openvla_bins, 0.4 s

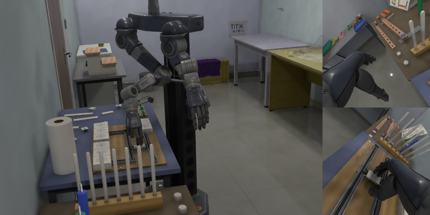R -111 158 1782, 6 94 33, 18 31 -93, 44, tips 15 21 125, 24 81 127, 7 79 127, -10 41 66, -21 40 59. L 135 60 1516, 6 94 32, -16 -31 94, 96, tips 15 12 123, 21 -106 124, 4 -106 125, -13 -107 122, -28 -104 102. Base. Camera 772, -6 -94 -33

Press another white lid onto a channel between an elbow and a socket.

106 96 148 127 121 125 99 128 128 128 127 121 127 127 124 127 128 128 128 128 128 128 128 128 128 128 128 128 255 128 128 128 128 128 128 128 128 128 128 128 128 128 128 128 128 128 128
